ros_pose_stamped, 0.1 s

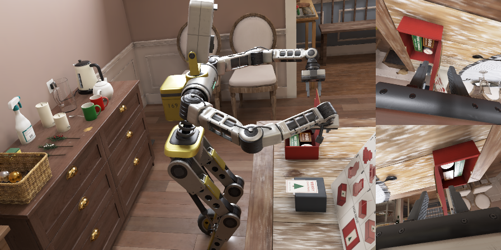R 559 -126 190, 0 67 -75, -100 1 1, 44. L 564 214 195, -1 -67 -74, 100 -1 0, 41. Base. Camera 396 -1500 996, -25 85 -47, 97 20 -15
right_pose: {position: {x: 0.5594, y: -0.1264, z: 0.1900}, orientation: {x: -0.654, y: 0.667, z: 0.255, w: 0.249}}
right_gripper: {position: 0.0438}
left_pose: {position: {x: 0.5637, y: 0.2143, z: 0.1946}, orientation: {x: 0.664, y: 0.657, z: -0.254, w: 0.251}}
left_gripper: {position: 0.0414}
base: {forward: 0.0000, left: 0.0000, turn_left: 0.000}

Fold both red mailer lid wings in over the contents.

right_pose: {position: {x: 0.5600, y: -0.1045, z: 0.1660}, orientation: {x: -0.654, y: 0.667, z: 0.254, w: 0.250}}
left_pose: {position: {x: 0.5638, y: 0.1889, z: 0.1656}, orientation: {x: 0.663, y: 0.658, z: -0.255, w: 0.249}}
base: {forward: 0.0001, left: 0.0000, turn_left: 0.000}
